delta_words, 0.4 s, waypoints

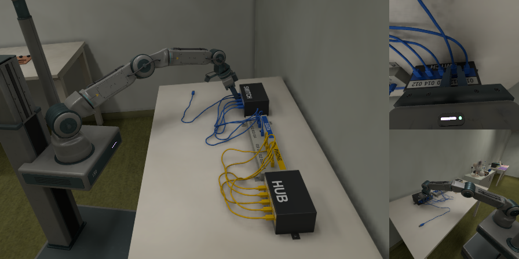R 142 762 1472, 39 92 0, -1 1 100, 13. Base. Camera 816, -4 54 84, 100 8 0

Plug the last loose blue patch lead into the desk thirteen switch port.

R right 17 down 1 near 4 tipright 3 close 13 B500500501
